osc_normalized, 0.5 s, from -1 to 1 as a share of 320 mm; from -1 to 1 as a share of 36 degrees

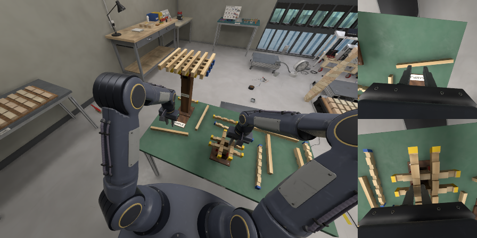R 438 -220 160, 0 0 -100, 21 98 0, 17. L 498 161 178, 0 0 -100, 21 98 0, 30. Base. Camera 49 15 771, 64 13 -76, 20 -98 0

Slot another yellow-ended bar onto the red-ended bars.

[0.000, -0.004, -0.004, 0.000, 0.000, 0.000, 1.00, 0.000, -0.003, -0.001, 0.000, 0.000, 0.000, 0.45, 0.000, 0.000, 0.000]
